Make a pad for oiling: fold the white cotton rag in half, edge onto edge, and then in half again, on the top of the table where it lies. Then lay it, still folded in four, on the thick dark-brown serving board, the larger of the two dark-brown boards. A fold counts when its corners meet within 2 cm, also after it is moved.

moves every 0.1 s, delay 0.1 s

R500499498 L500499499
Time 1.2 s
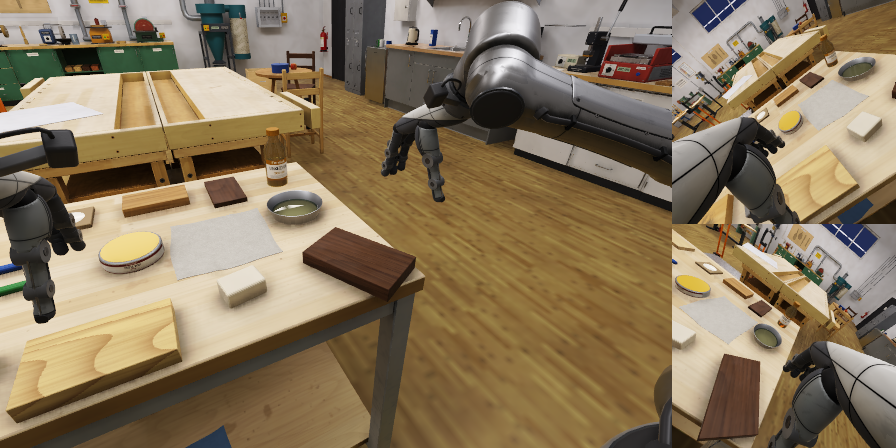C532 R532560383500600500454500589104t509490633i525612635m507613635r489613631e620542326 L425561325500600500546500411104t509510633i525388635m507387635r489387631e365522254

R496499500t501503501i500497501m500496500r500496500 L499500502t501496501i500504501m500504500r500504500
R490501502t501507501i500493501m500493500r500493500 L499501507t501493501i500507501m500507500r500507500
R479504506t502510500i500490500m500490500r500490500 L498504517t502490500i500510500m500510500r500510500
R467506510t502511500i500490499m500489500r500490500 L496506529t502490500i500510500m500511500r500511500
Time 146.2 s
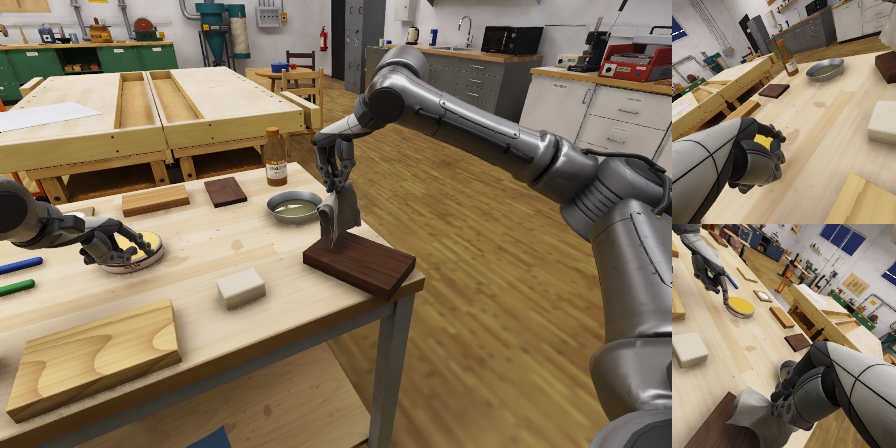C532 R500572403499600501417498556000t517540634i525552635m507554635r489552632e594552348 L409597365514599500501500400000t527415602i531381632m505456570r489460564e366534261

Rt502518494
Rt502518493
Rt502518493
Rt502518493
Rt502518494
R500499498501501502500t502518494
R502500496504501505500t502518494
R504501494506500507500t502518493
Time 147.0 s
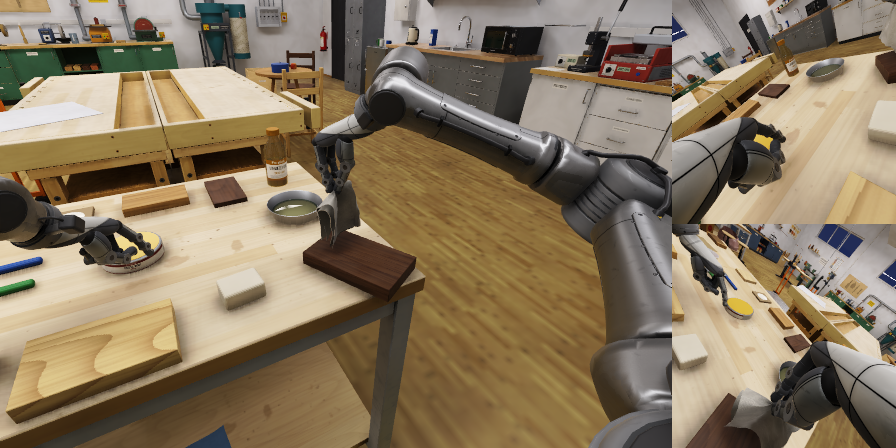C532 R500572403496600502418496557000t517540635i525553635m507554635r489552632e594553348 L409597365514599500501500400000t527415602i531381632m505456570r489460564e366534261

R505502492507500509500t502518493
R508504490507501511500t502518494
R512506487508501513500t502518494
R516508485509500513500t502518494
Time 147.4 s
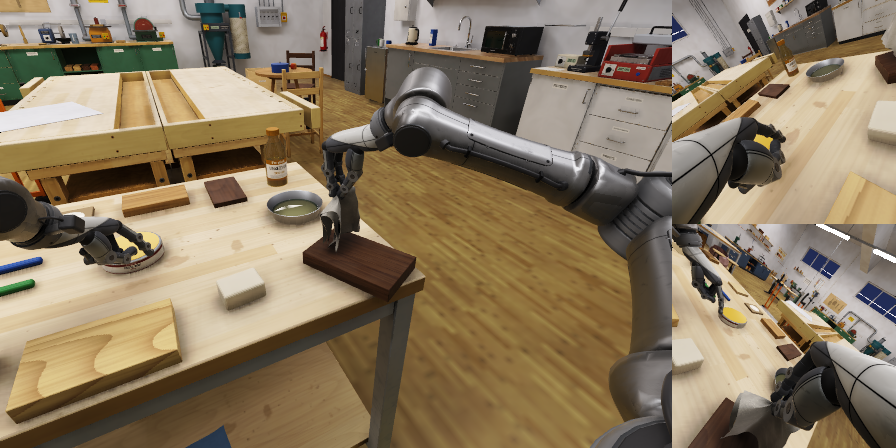C532 R502574401482598513420478556000t517540635i525553635m507554635r489552632e604556342 L409597365514599500501500400000t527415602i531381632m505456570r489460564e366534261

R519511484508500512500t502518494
R520513484506500510500t502518494m499494498
R520515484505499507500t502518494
R519517485504499505500t502518493
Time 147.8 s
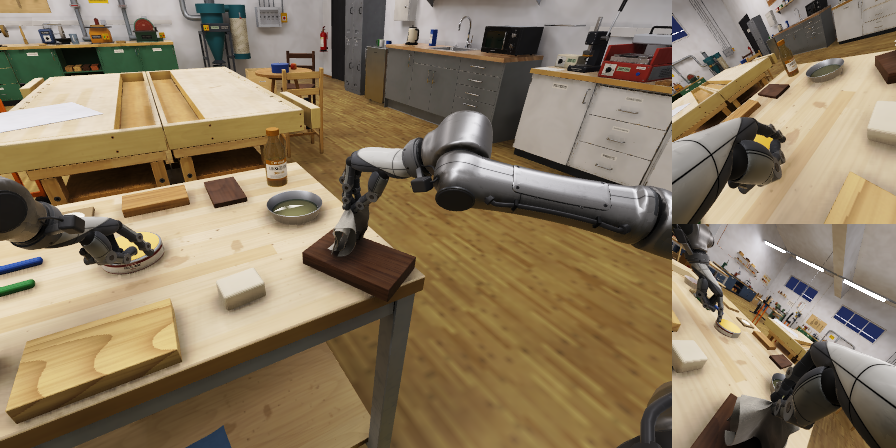C532 R509578395467591524425459553000t517541635i525553635m507554636r489552632e620557328 L409597366514599500501500400000t527415602i531381632m505456570r489460564e366534262

R517518486503500504500t502518493i497489496
R516518487502500504500t502518493m500494497
R515519487501500503500t502518493
R515519488501500502500t502519493
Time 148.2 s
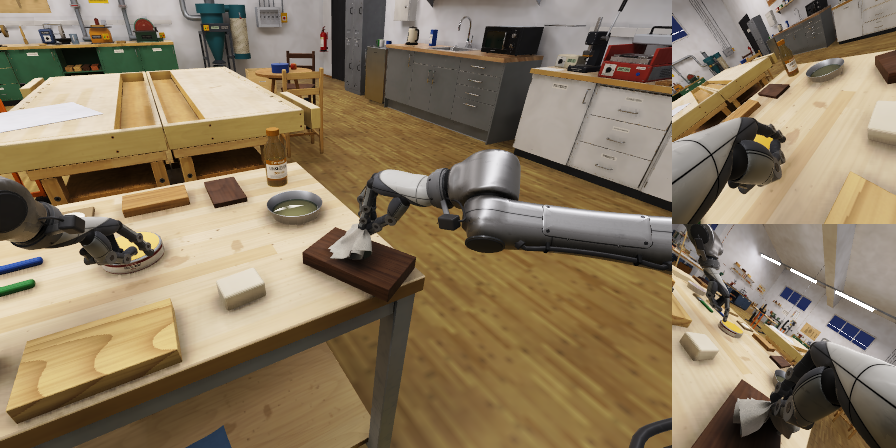C532 R517586390461588527428452550000t517541635i526552635m507554636r489552632e629557317 L409597366514599500501500400000t527415602i531381632m505456570r489460564e366534262

R513518489501500502500t502519493
R511517491t502519493
R510517492t502519493
R508514493t502519493
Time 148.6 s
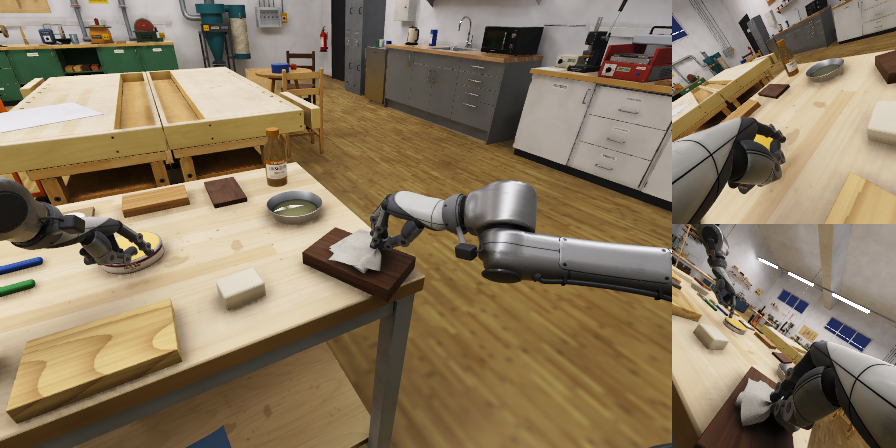C532 R523595385459587529429450550000t517541635i526552635m507554636r489552632e634564309 L409597366514599500501500400000t527415602i531381632m505456570r489460564e366534262

R506511494t502519493
R504507496t502519493
Rt502519493
Rt502519493
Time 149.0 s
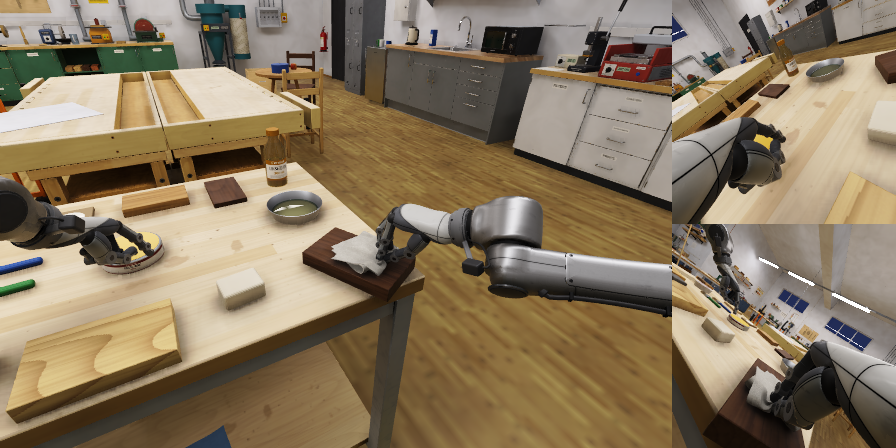C532 R525599384459587528429450550000t517541635i526552635m507554636r489552632e635566307 L409597366514599500501500400000t527415602i531381632m505456570r489460564e366534262

Rt502519493
Rt502519493
Rt502519493 L502497498500499499500
Rt502519493 L507494497500497496500
Rt502519493 L514489496500495493500
Rt502519493 L523482495499492490500e504489501
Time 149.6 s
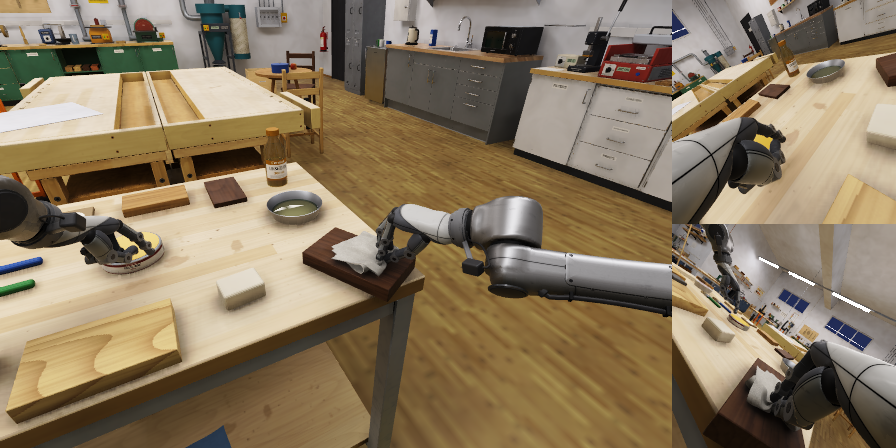C532 R525599384459587528429450550000t517541635i526552635m507554636r489552632e635565307 L410596365516599501503500400000t527415602i531381632m505456570r489460564e366533262

Rt502519493 L530478493499489487500
Rt502519493 L534476492499488486500
Rt502519493 L536478492499488485500
Rt502519493 L538481493499488485500
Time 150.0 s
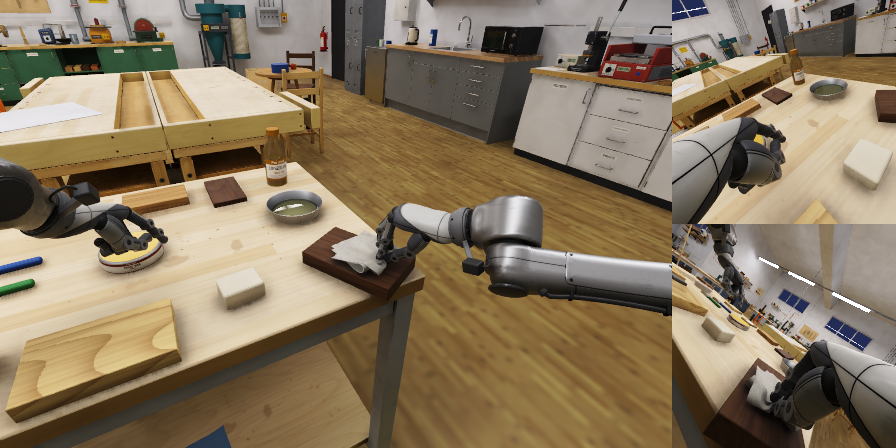C532 R525599384459587528429450550000t517541635i526552635m507554636r489552632e635565307 L425586363535593504520496402000t527415602i531381632m505456570r489460564e368526261

Rt502519493 L542485494499489485500
Rt502519493 L546490494499489485500
Rt502519493 L549494494499489486500e517486515
Rt502519493 L550497493499489486500
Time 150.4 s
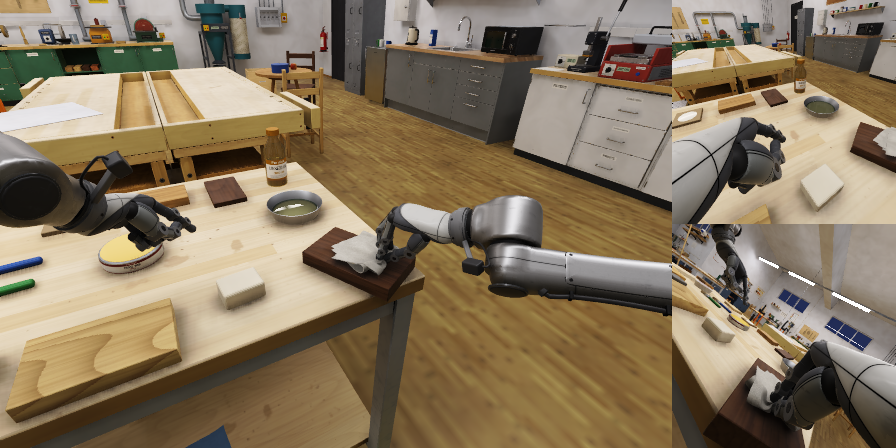C532 R525599384459587528429450550000t517541635i526552635m507554636r489552632e635565307 L445581361554584510535489407000t527415602i531381632m505456570r489460564e374520266

Rt502519493 L551498493499489486500
Rt502519493 L550499494499489487500
Rt502519493 L550499494499489487500
Rt502519493 L551499494499489486500
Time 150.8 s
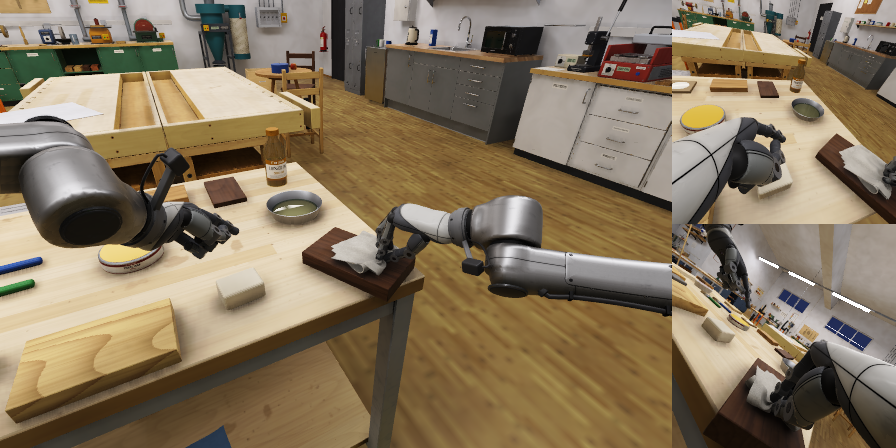C532 R524599384459587528429450550000t517541635i526552635m507554636r489552632e635565307 L467580359567572519547479414000t527415602i531381632m505456570r489460564e383516274

Rt502519493 L551498494499489486500
Rt502519493 L551499493499489487500e530502525
Rt502519493 L551499493499489487500e532505526
Rt502519493 L551499494499489486500e532511526
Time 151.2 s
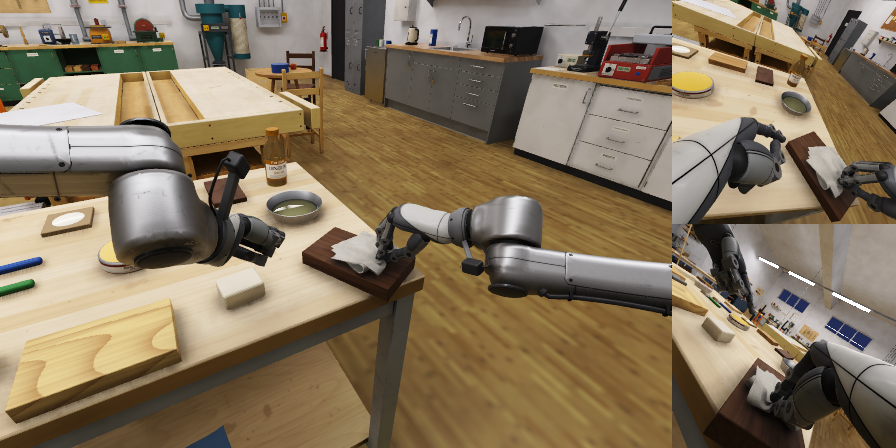C532 R524599384459587528429450550000t517541635i526552635m507554636r489552632e635565307 L490579358576558529554468423000t527415602i531381632m505456570r489460564e396516284

Rt502519493 L547503496499489487500e533517526
Rt502519493 L540512499499490488500e531524525
Rt502519493 L531520502500491488500e526529522
Rt502519493 L521525504500492490500e519532518
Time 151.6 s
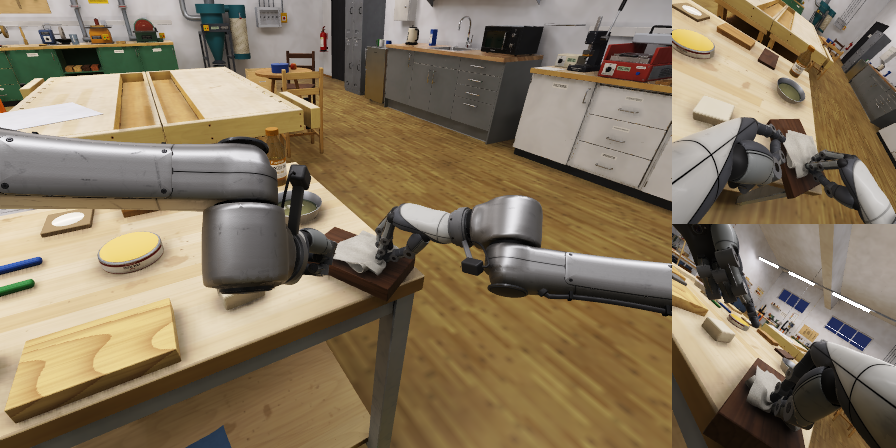C532 R524599384459587528429450550000t517541635i526552635m507554636r489552632e634565307 L507581357580546539558457431000t527415602i531381632m505456570r489460564e406522293

Rt502519493 L513525505500494493500
Rt502519493 L507520504500496495500
Rt502519493 L504513502500497497500
Rt502519493
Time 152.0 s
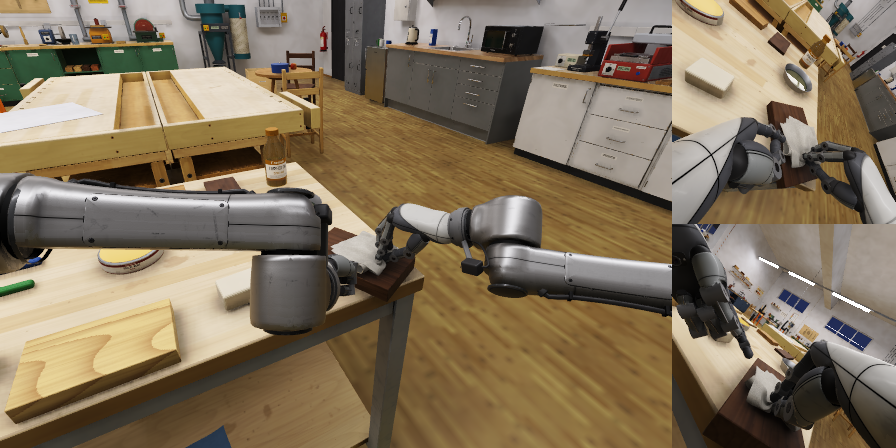C532 R524599384459587528429450550000t517541635i526552635m507554636r489552632e635566307 L515592360581536547559450437000t527415602i531381632m505456570r489460564e412536299

Rt502519493
Rt502519493 L499499499500500500500
Rt502519493
Rt502519493 L500500499
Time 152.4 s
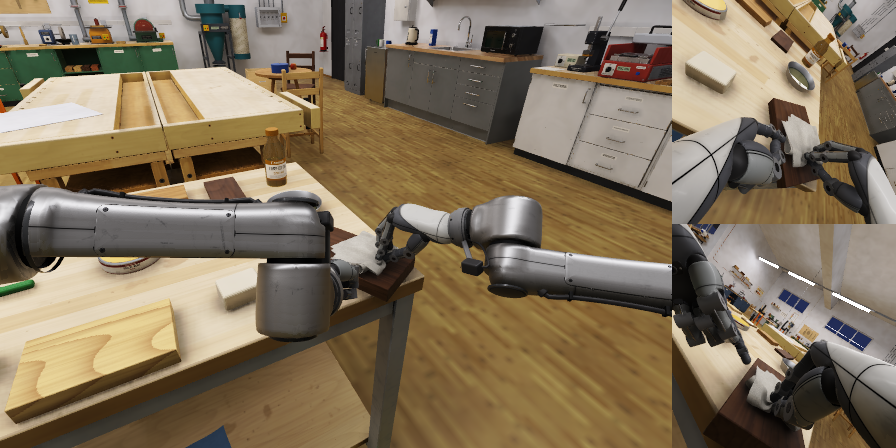C532 R524599384459587528429450550000t517541635i526552635m507554636r489552632e635566307 L515593360581536547559449437000t527415602i531381632m505456570r489460564e412536299

Rt502519493 L503503500
Rt502519493 L506506501
Rt502519493 L508507502
Rt502519493 L509506502
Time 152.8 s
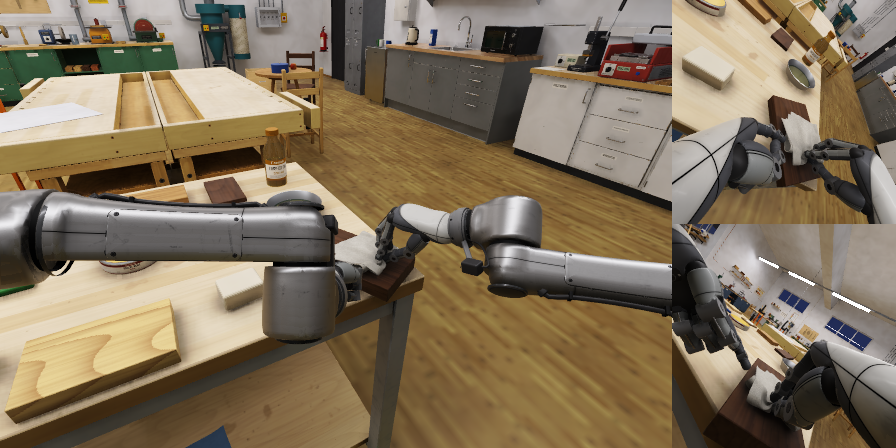C532 R524599384459587528429450550000t517541635i526552635m507554636r489552632e635566307 L517595361581536547559449437000t527415602i531381632m505456570r489460564e415538300

Rt502519493 L508504504
Rt502519493 L507502505
Rt502519493 L506500505
Rt502519493 L505499506
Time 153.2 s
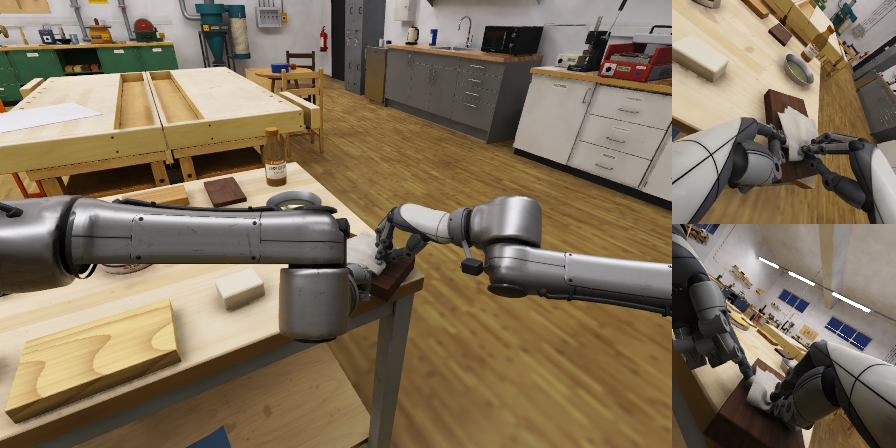C532 R524599384459587528429450550000t517541635i526552635m507554636r489552632e634566307 L521597364581536547559449437000t527415602i531381632m505456570r489460564e418540301

Rt502519493 L506499506
Rt502519493 L506499505
Rt502519493 L504498504
Rt502519493 L502498502
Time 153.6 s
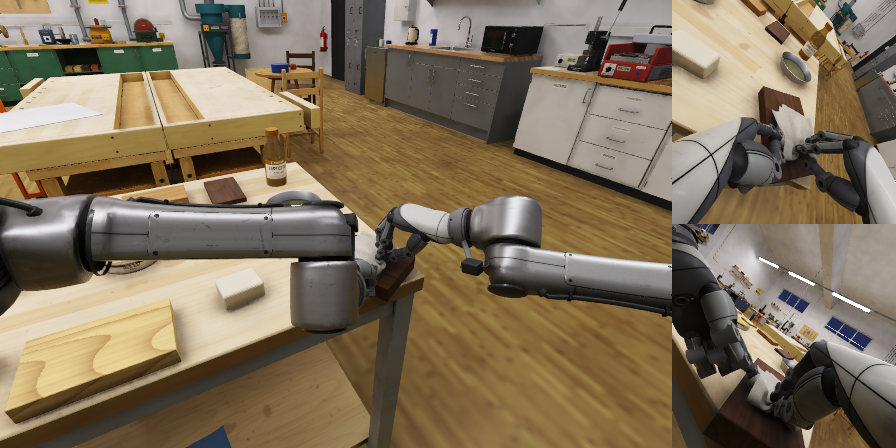C532 R524599384459587528429450550000t517541635i526552635m507554636r489552632e634566307 L523597367581536547559449437000t527415602i531381632m505456570r489460564e421541302

Rt502519493 L501499500
Rt502519493
Rt502519493
Rt502519493
Rt502519493 L500499498
Rt502519493 L501499498
Rt502519493 L503499497
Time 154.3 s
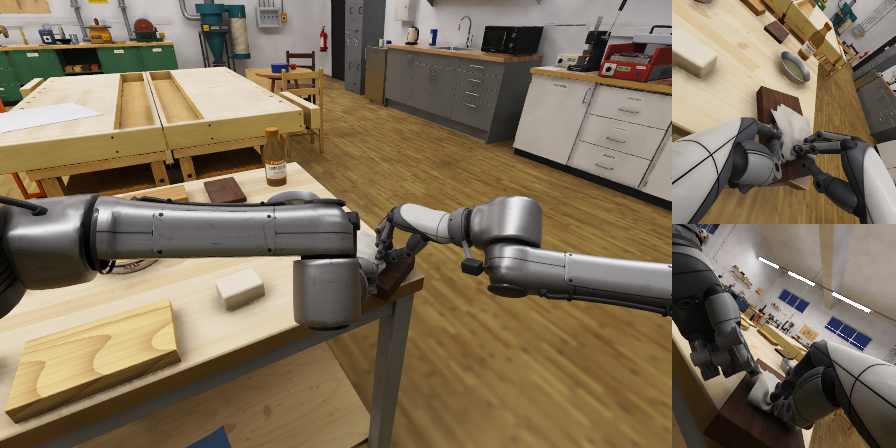C532 R524599384459587528429450550000t517541635i526552635m507554636r489552632e635566307 L523597367581536547559449437000t527415602i531381632m505456570r489460564e422541302

Rt502519493 L504499496
Rt502519493 L505499495
Rt502519493 L505498495
Rt502519493 L505498495
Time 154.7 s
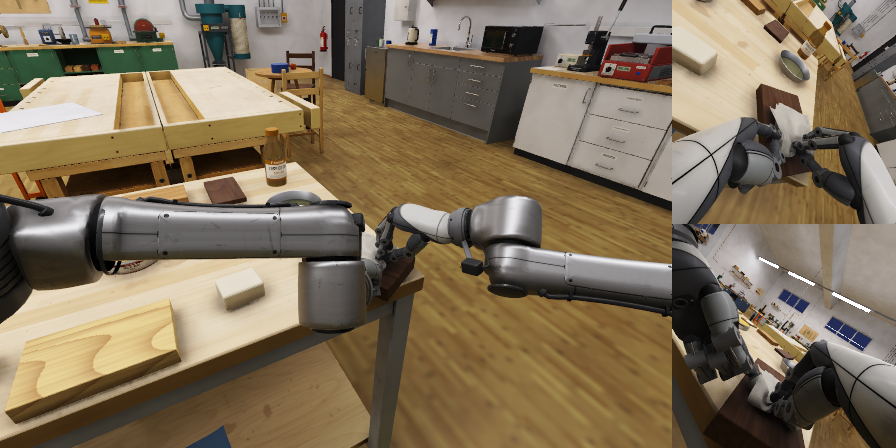C532 R524599384459587528429450550000t517541635i526552635m507554636r489552632e634566307 L525597366581536547559449437000t527415602i531381632m505456570r489460564e423541303

Rt502519493 L505499496
Rt502519493 L504499496
Rt502519493 L503499496
Rt502519493 L503499497
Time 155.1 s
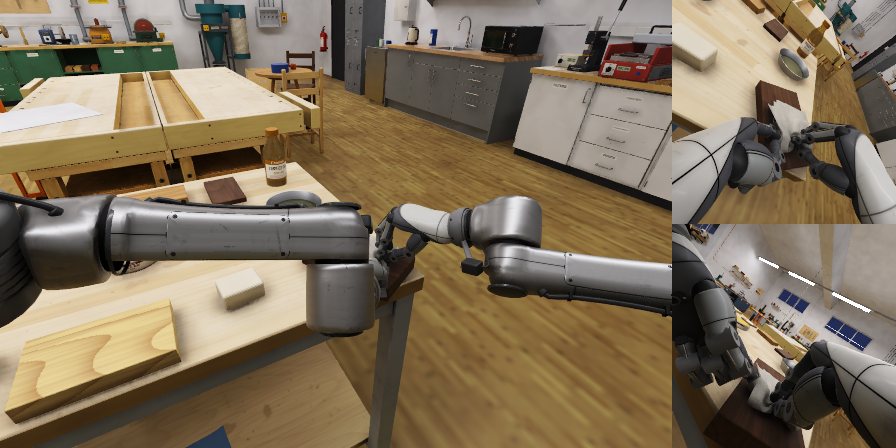C532 R524599384459587528429450550000t517541635i526552635m507554636r489552632e634566307 L527596365580536547559449437000t527415602i531381632m505456570r489460564e425541303

Rt502519493 Le503497500
Rt502519493
Rt502519493
Rt502519493
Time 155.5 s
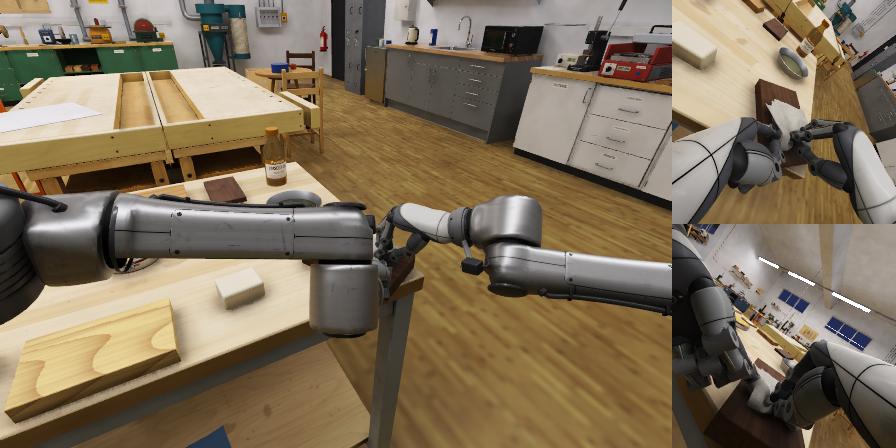C532 R524598384459587528429450550000t517541635i526552635m507554636r489552632e634565307 L528596365581536547559449437000t527415602i531381632m505456570r489460564e426540303

Rt502519493
Rt502518493
R500499498t501511496i498498499m499501499r500506500
Rt499496499i500511501m500513500r500512500
R501498498t498486500i500521501m500519500r500522500
Rt497483500i500521500m500516499r500516500
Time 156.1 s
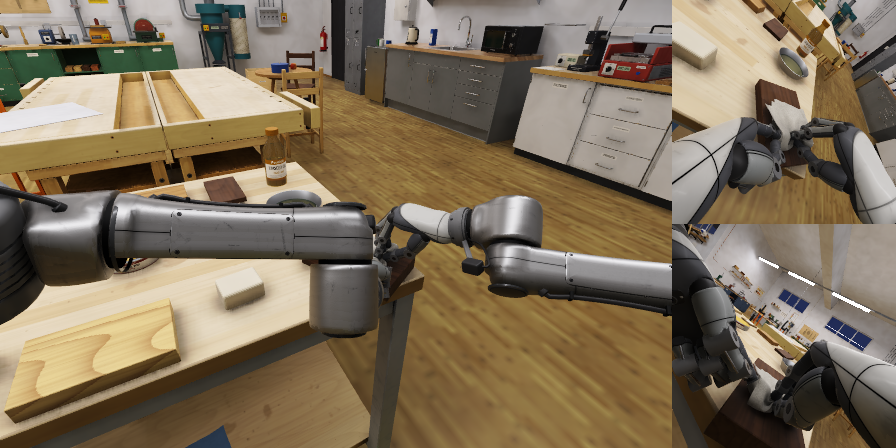C532 R524598384459587528429450550009t516538634i526561636m507564636r489564632e635565306 L528596365581536547559449437000t527415602i531381632m505456570r489460564e426540303

R501498497i499515500m500512500r500510499
Rt499495500r500505500
R501498498
R501497498t499497501
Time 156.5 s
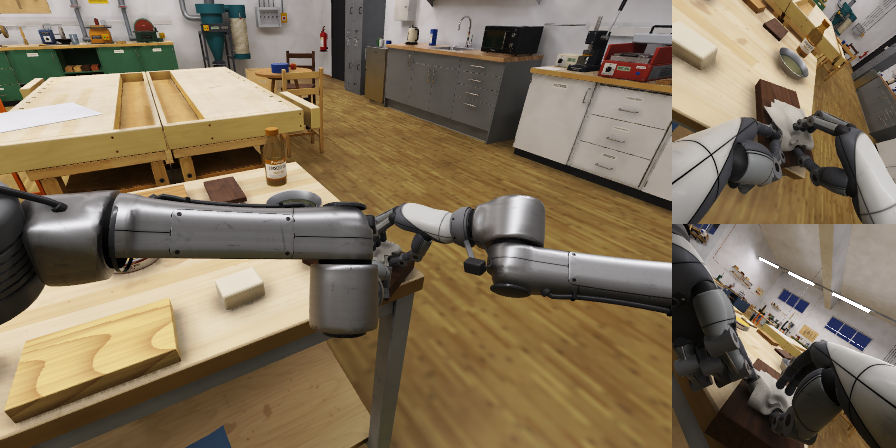C532 R525598384459587528429450550032t515527634i525576636m507576635r489574631e635565306 L528596365581536547559449437000t527415602i531381632m505456570r489460564e426540303

R501494498r500501500
R500490498
R500484499499498498500t500501500 L499499498
R499481501498496495500
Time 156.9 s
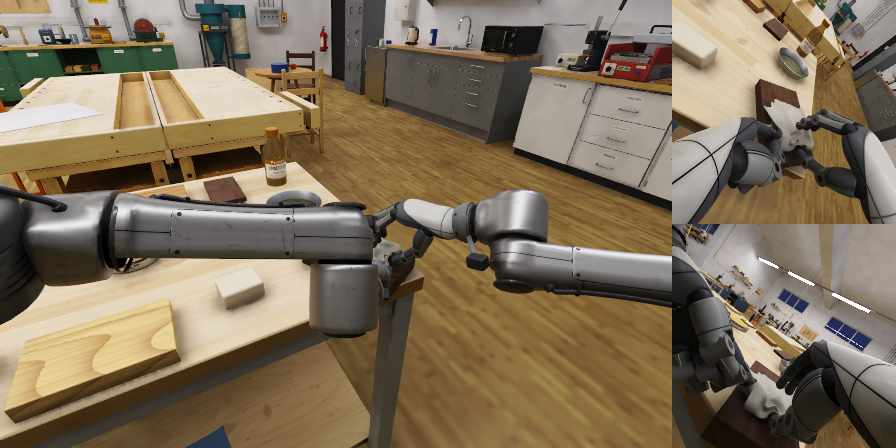C532 R525594383460587527428451549036t514524635i525576636m507576635r489576632e635557306 L528596364581536547559449437000t527415602i531381632m505456570r489460564e425540303

R496484503497495493500
R498488507496496492500e483448513
R500489508496496492500e487473512
R499489507496494490500e490499516
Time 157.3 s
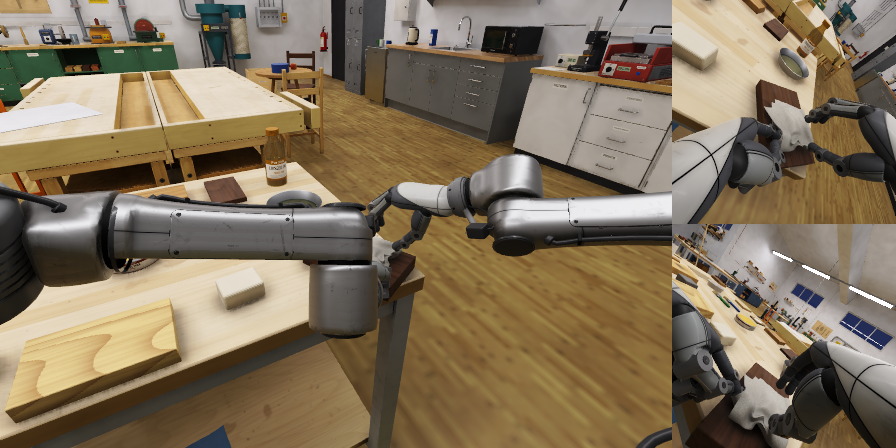C532 R525589387468593520420462547035t514525635i525576636m507576635r489576632e629536311 L528596364581536547559449437000t527415602i531381632m505456570r489460564e426540303

R496489507494493488500
R494488507493491488500
R493487508493491488500m500499500
R494488507495493489500
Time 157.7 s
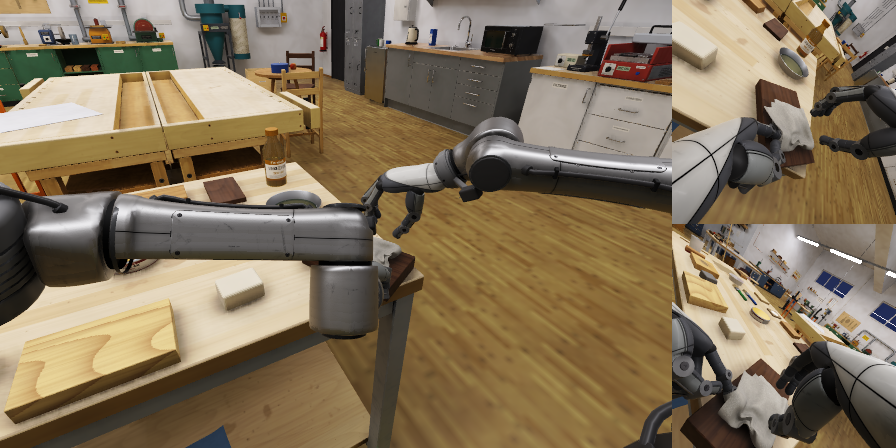C532 R524586389481598510411478540035t514525635i525576636m507576635r489576632e626543319 L528597364580536547559449437000t527415602i531381632m505456570r489460564e426540303

R495490506496494490500
R498494503497496494500
hold
hold
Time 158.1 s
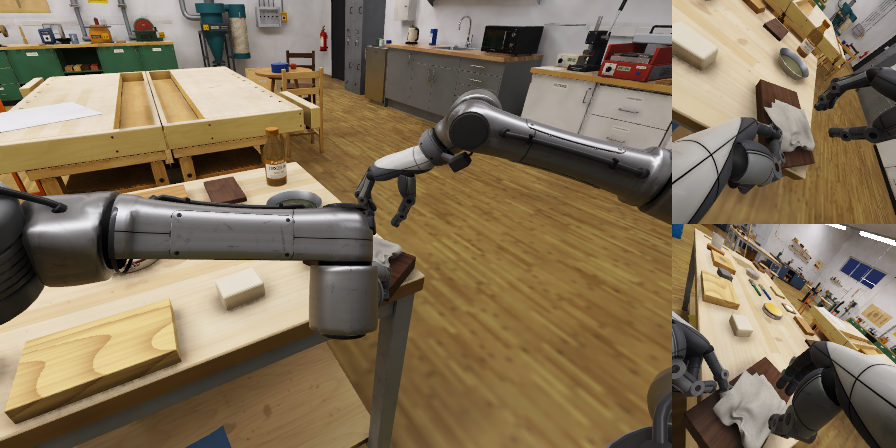C532 R523583392491600503406491534034t514525635i525576636m507575635r489576632e618549328 L528597364581536547559449437000t527415602i531381632m505456570r489460564e426540303

hold
hold
hold
L500498499499499499500
L501497499497498498500
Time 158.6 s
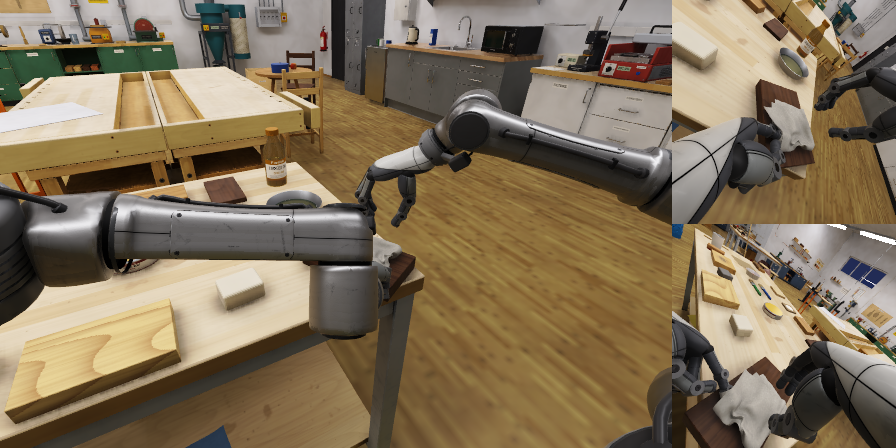C532 R523583392491600503406491534034t514525635i525576636m507575635r489576632e618549329 L528596364580535548559449438000t527415602i531381632m505456570r489460564e426540303

L502495500495497496500
L502494501494496494500
L501492502492495493500
L501492502490495493500
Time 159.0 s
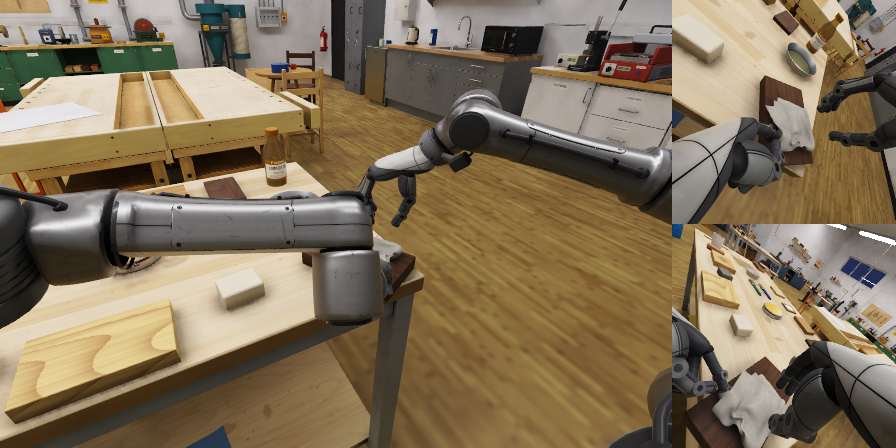C532 R523583392491600503406491534034t514525635i525576636m507575635r489576632e618549328 L529594365580534549558439447000t527415602i531381632m505456570r489460564e426541303

L502491503490495492500
L502492503490494492500
L501493502491495493500
L501493502493496494500
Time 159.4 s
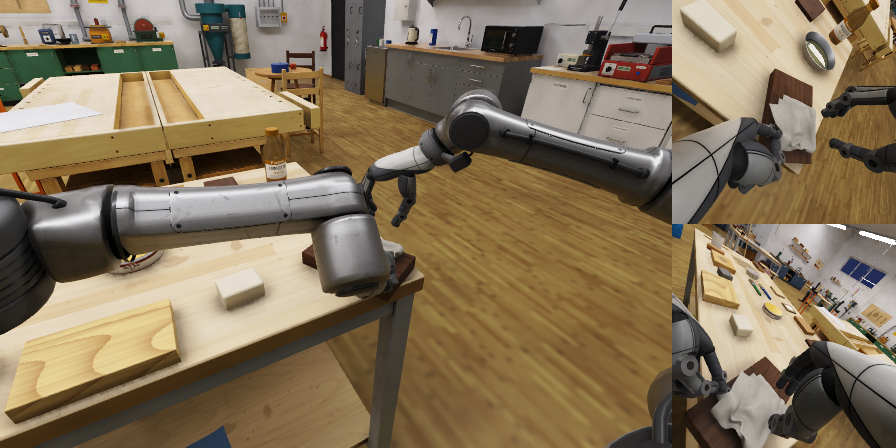C532 R523583392491600503406491534034t514525635i525576636m507575635r489576632e618549328 L530592367580533551555427461000t527415602i531381632m505456570r489460564e426542303

L500495501495497495500
L500497500497498497500
hold
hold
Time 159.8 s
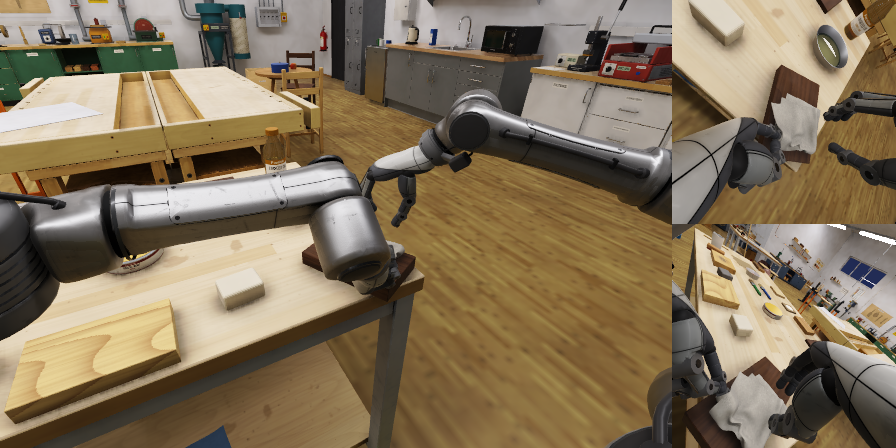C532 R523583392491600503406491534034t514525635i525576636m507575635r489576632e618549328 L530590368580532552552421468000t527415602i531381632m505456570r489460564e426543303

L499499499500500500500
hold
Rt501503500i500497500m500498500r500498500
R502502498500495500500t500504499i500497499m500499499r500497500
R506506498500490500500t501509498i500494499m500497499
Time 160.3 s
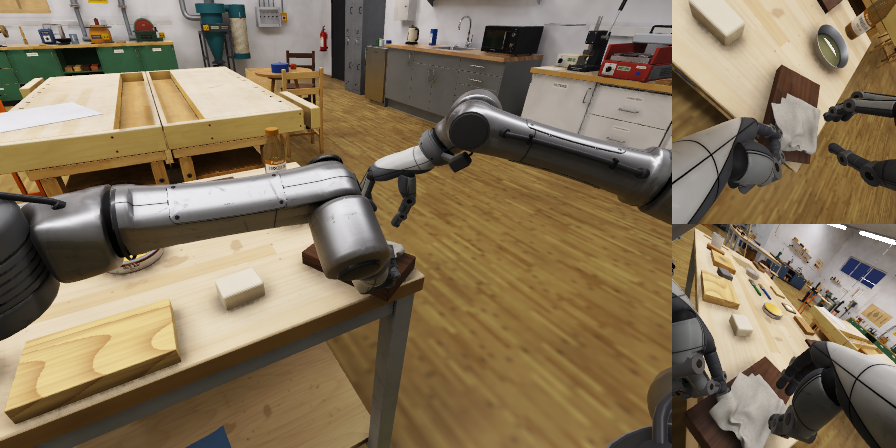C532 R523583392491600503406491534033t514526634i525575636m507575635r489576632e618549328 L530590368580532552552421468000t527415602i531381632m505456570r489460564e426543303

R509509499500486500500t500501500i500498500m500499500
R510511499500484500500t500506499i500496499m500498500
R510511499501483500500t500510497i499494498m500497499
R510512499500483499500t500498500i500501500m500499500
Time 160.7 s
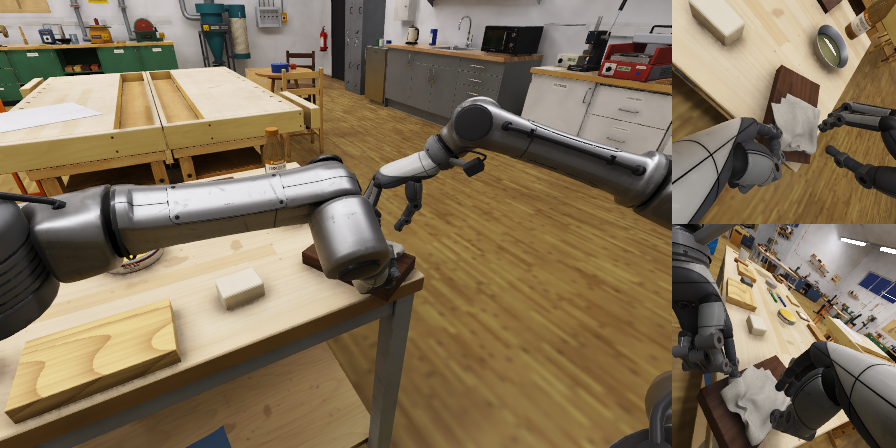C532 R527588391491600501401490512023t516532633i525570635m507572635r489573631e618553330 L530590368580532552552421468000t527415602i531381632m505456570r489460564e426543303

R510512499500483499500
R510512499500483500500
R508513499500486500500
R505514499500491499500
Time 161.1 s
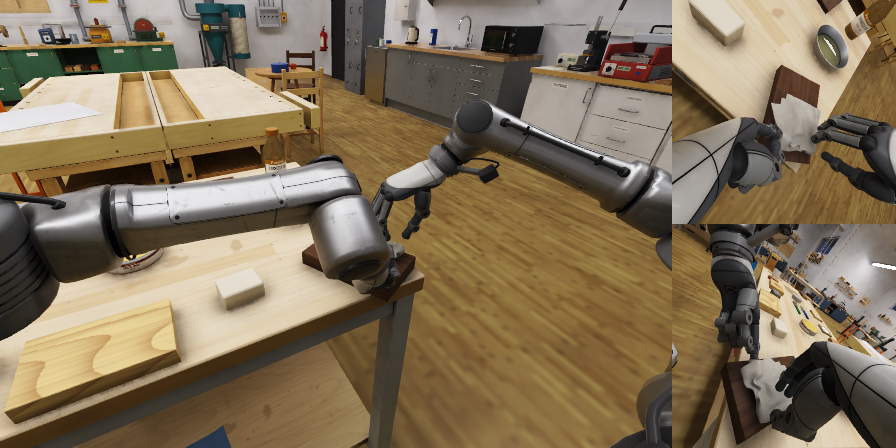C532 R532594391490600499401490487026t515530634i525572635m507572635r489573631e615559332 L530590368580532552552421468000t527415602i531381632m505456570r489460564e426543303

R502514498500496499500
R501512498
R500509499
R500507499
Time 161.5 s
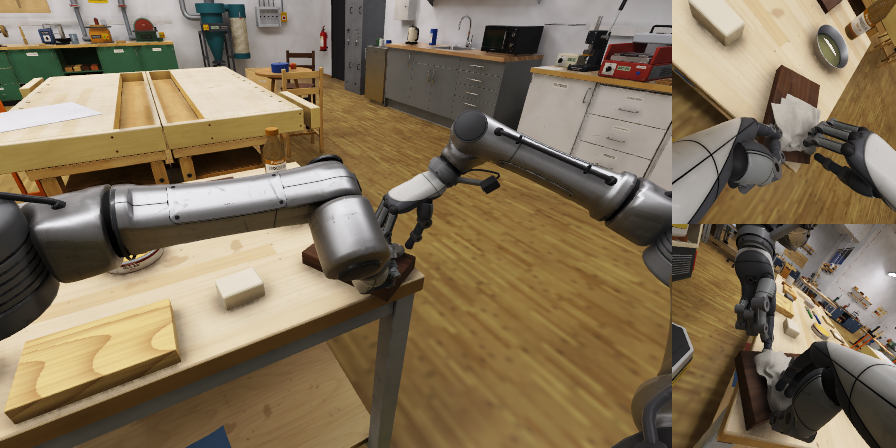C532 R533600391491600498402491481026t515529634i525572635m507572635r489573631e615562332 L530590368580532552552421468000t527415602i531381632m505456570r489460564e426543303

hold
hold
Rm500501501
R499501499t500501500i500498500m500498500r500498500
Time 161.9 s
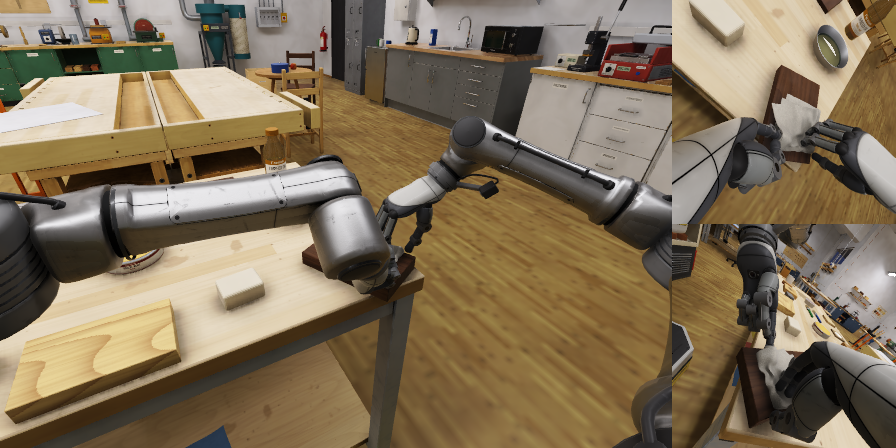C532 R533601392491600499402491481026t515529634i525572635m507572635r489572631e615562333 L530590368580532552552421468000t527415602i531381632m505456570r489460564e426543304

R498500498500500500500t500503500i500496500m500496500r500495500
R497500498500500501500m500495500e498499502
R497500498t500503500i500496500m500496500r500495500
R497499498499500501500t500499500i500496500m500496500r500495500
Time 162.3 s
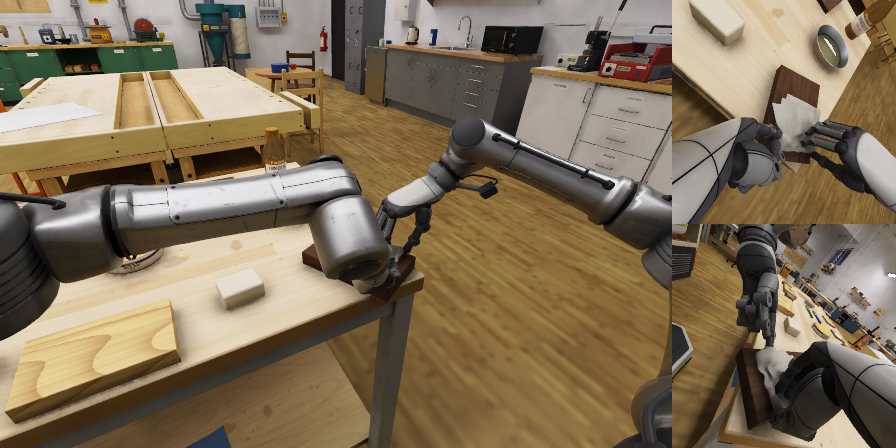C532 R532601392490599499402490481021t515530634i525568635m507568635r489568631e615561333 L530590368580532552552421468000t527415602i531381632m505456570r489460564e426543303

R497500498499500501500t500499500i500496500m500496500r500495500
R496500498500500501500i500496500m500496500r500495500
R496500497500500501500i500496500m500496500r500495500
R496500497500500502500i500496500m500496500r500495500
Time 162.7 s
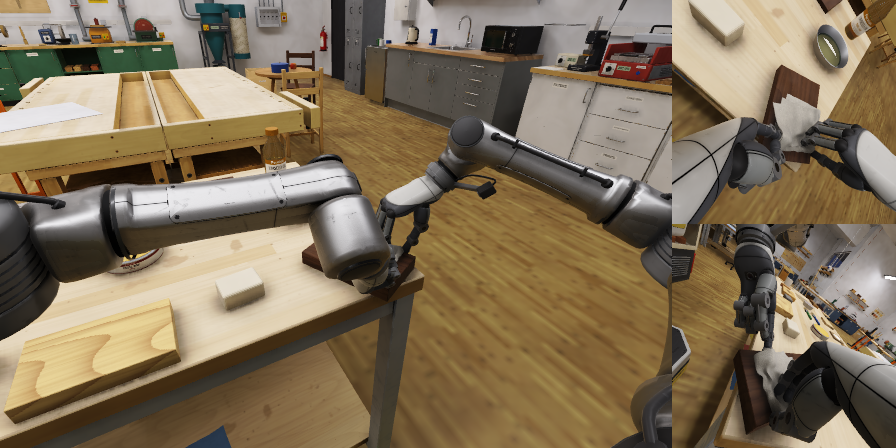C532 R531601391488599498403488481020t515527634i525563635m507563635r489562631e614562333 L530590368580532552552421468000t527415602i531381632m505456570r489460564e426543303

R496500497i500496500m500496500r500495500
R497500498500500501500i500496500m500496500r500494500
Ri500495500m500496500r500494500
Ri500495500m500496500r500494500
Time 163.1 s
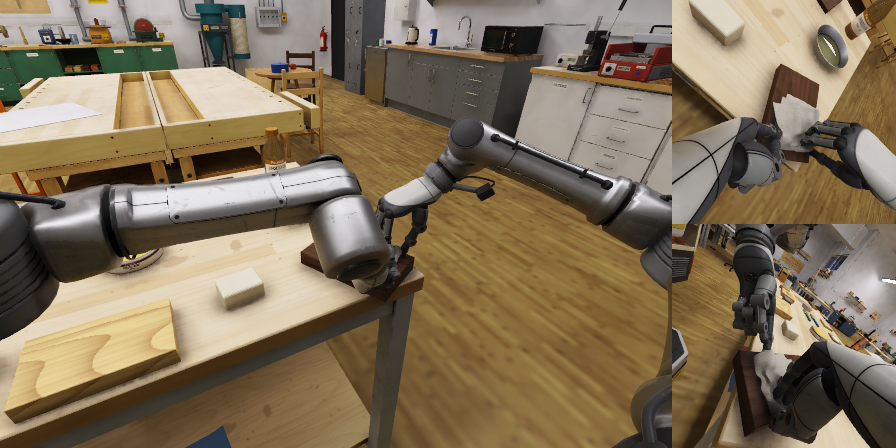C532 R530601391487599498403487481016t515527634i525559635m507558635r489556632e614562333 L530590368580532552552421468000t527415602i531381632m505456570r489460564e426543303

Ri500495500m500496501
Ri500494499m500496500
R499501499t501504500i500496499m500498500
Rt501509499i499497499
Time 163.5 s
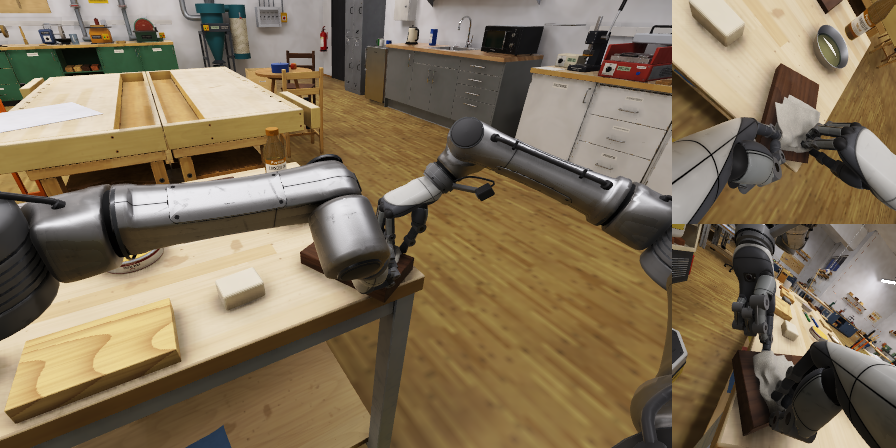C532 R529601391486599498403486481009t515528634i525553635m507553635r489551632e614562333 L530590368580532552552421468000t527415602i531381632m505456570r489460564e426543304

Rt502515497i498495498m499498499
Rt502518496i498494497m499496498
Rt502516496
R499500498t501515496i499495498
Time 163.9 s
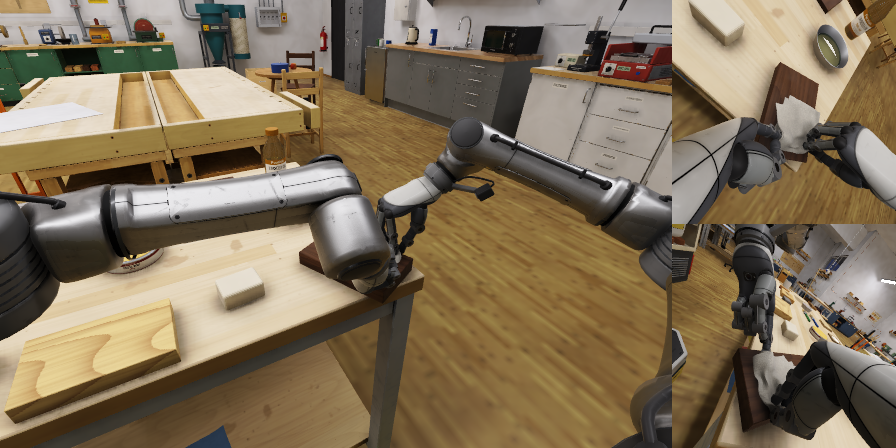C532 R529601391486599498403486481001t516533634i524549634m506552634r489551632e614562333 L530590368580532552552421468000t527415602i531381632m505456570r489460564e426543303

Rt501515496m500496499
Rt501515496
Rt501515496
Rt501515496 L498498497
Rt501515496 L496497496
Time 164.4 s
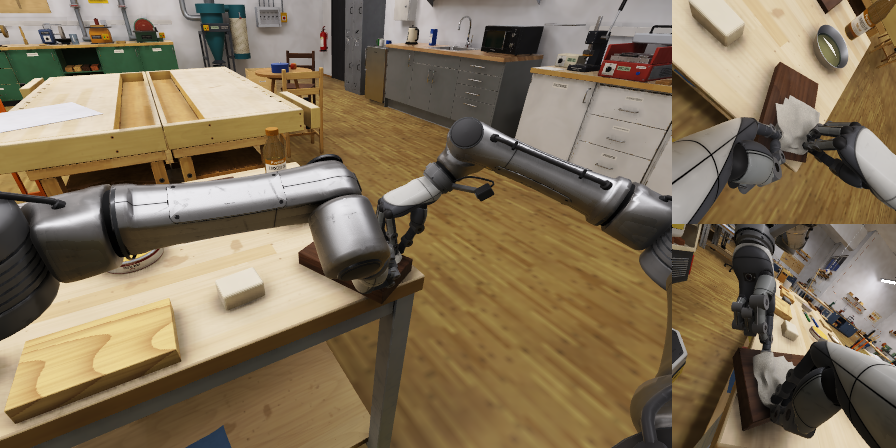C532 R529601391486599498403486481001t516534634i524550634m506551635r489551632e614562333 L530590368580532552552421468000t527415602i531381632m505456570r489460564e426543304

Rt501515496 L492495495
Rt501515496m500496499 L490494493
Rt501515496 L486492490
Rt501515496 L482489487
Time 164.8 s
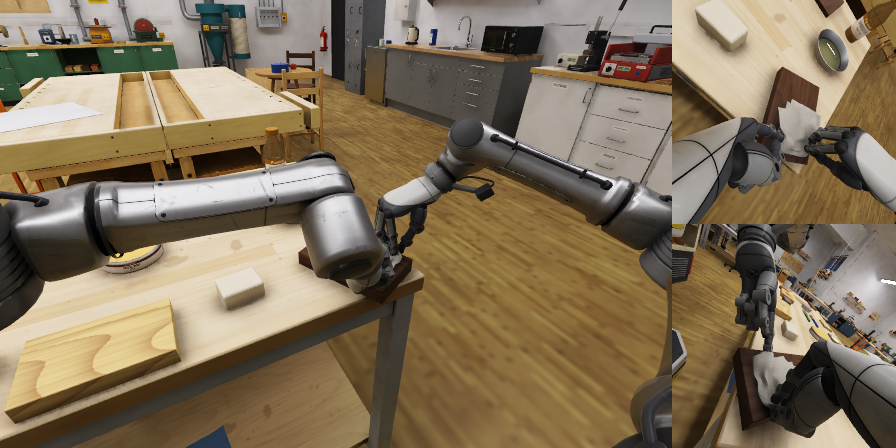C532 R529600391486599498403486481001t516534634i524550634m506551635r489551632e614562333 L526588366580532552552421468000t527415602i531381632m505456570r489460564e421541302

R498496499t502515496 L479488487502504504500
R496491500t502515496 L477487488505509509500
R494485500t501514496i499495498 L477488488507512511500
R492480499t501510498i499497499m499497499 L478489489507512512500
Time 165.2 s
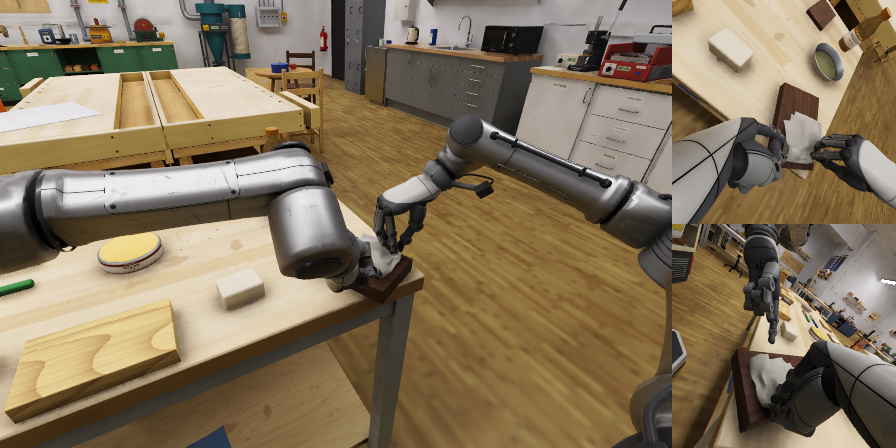C532 R528598391486599498403486481000t516534634i524550634m507551636r489551632e613562334 L517583361581536547555427460000t527415602i531381632m505456570r489460564e411535298

R488477498500500499500t501508498i499498499 L480489490507512513500
R485476497500500498500t501508498i499498499 L480489491507513513500
R483475495501500497500t501508498 L479490491507513513500
R482475495501500497500t501509498 L478491491507512513500
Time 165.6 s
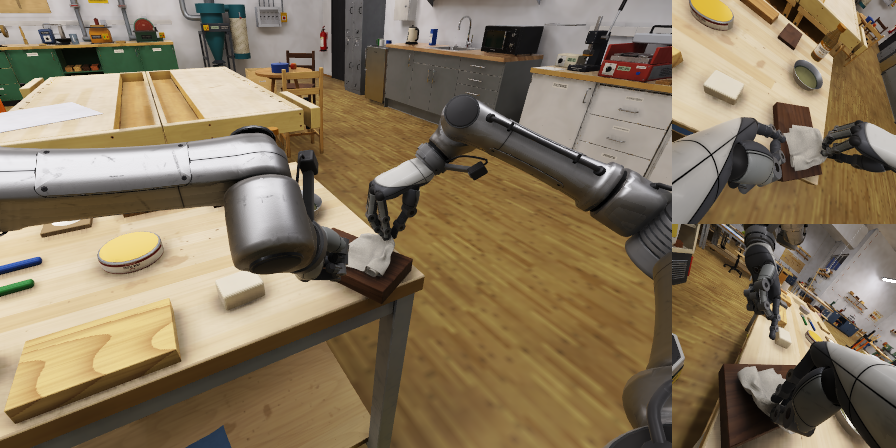C532 R524590391488599498403488481001t516534635i524550634m506551636r489551632e610560336 L509580357581546537559441444000t527415602i531381632m505456570r489460564e405530294

R482475495501500497500t501509498 L476493493507512512500
R481475495500501498500t501509498 L474495495507512512500e480488485
R481475494500501498500t501509498 L471497497507512512500
R480475494501501498500t501509498 L468500498507512513500
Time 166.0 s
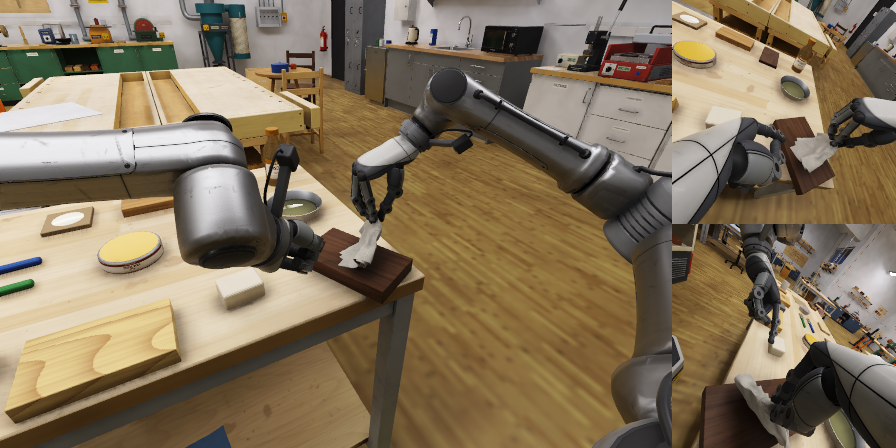C532 R515579389493600498402492482001t516534635i524549634m506551636r489551632e603556342 L498578354577558527555462426000t527415602i531381632m505456570r489460564e395523286

R479475495501501498500t501509498 L464503500507512513500
R479475496501502499500t501509498 L462505502507513512500
R478479496500502499500t501509498 L461506503507513512500
R477482496500502499500t501509498 L461506503507512513500
